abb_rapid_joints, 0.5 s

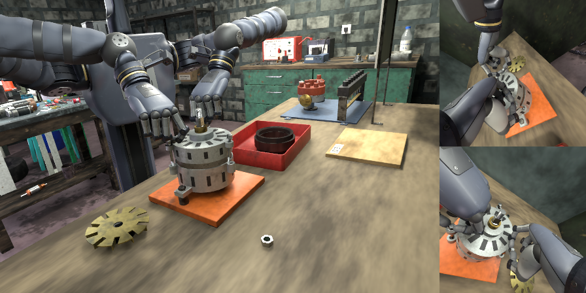R joints 118 41 -112 123 68 -68 84, 497 -111 141, 0 1 -100, 100 8 0, 0, tips 16 37 106, 27 54 108, 7 45 63, -10 42 57, -22 41 52. L joints 108 37 -103 111 102 -46 2, 464 15 141, -1 0 -100, -32 95 0, 0, tips 17 -36 106, 18 -56 108, 6 -44 63, -10 -42 57, -22 -41 51. Torso joints 607. Camera 1002 -344 345, -75 55 -37, 62 78 -9
T_ROB_R: MoveAbsJ [117.8,40.8,-111.8,123.3,68.2,-68.1,84.1], vmax, fine, tool0;
T_ROB_R: g_MoveTo 0.0;
T_ROB_R: Set_thumb [16.3,36.6,105.6];
T_ROB_R: Set_index [26.6,54.5,107.5];
T_ROB_R: Set_middle [6.7,44.7,62.7];
T_ROB_R: Set_ring [-10.3,41.8,56.7];
T_ROB_R: Set_little [-21.7,41.2,51.8];
T_ROB_L: MoveAbsJ [108.2,36.7,-102.8,111.5,102.3,-46.5,1.5], vmax, fine, tool0;
T_ROB_L: g_MoveTo 0.0;
T_ROB_L: Set_thumb [16.9,-36.0,106.0];
T_ROB_L: Set_index [18.5,-56.5,108.3];
T_ROB_L: Set_middle [6.5,-44.3,62.7];
T_ROB_L: Set_ring [-9.8,-41.6,56.7];
T_ROB_L: Set_little [-21.6,-41.0,51.2];
Set_torso [606.6];

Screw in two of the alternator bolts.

T_ROB_R: MoveAbsJ [117.5,25.1,-111.2,115.0,78.8,-93.3,125.8], vmax, fine, tool0;
T_ROB_R: g_MoveTo 0.1;
T_ROB_R: Set_thumb [22.4,46.9,99.7];
T_ROB_R: Set_index [20.6,44.4,100.5];
T_ROB_R: Set_middle [6.8,44.9,62.5];
T_ROB_R: Set_ring [-10.8,43.4,56.0];
T_ROB_R: Set_little [-21.6,42.1,50.9];
T_ROB_L: MoveAbsJ [90.4,28.8,-82.2,92.2,120.4,-75.3,-54.1], vmax, fine, tool0;
T_ROB_L: g_MoveTo 0.5;
T_ROB_L: Set_thumb [18.8,-46.4,100.4];
T_ROB_L: Set_index [20.5,-45.5,101.6];
T_ROB_L: Set_middle [6.5,-45.0,62.2];
T_ROB_L: Set_ring [-10.6,-42.3,56.1];
T_ROB_L: Set_little [-21.1,-40.8,51.3];
Set_torso [608.1];
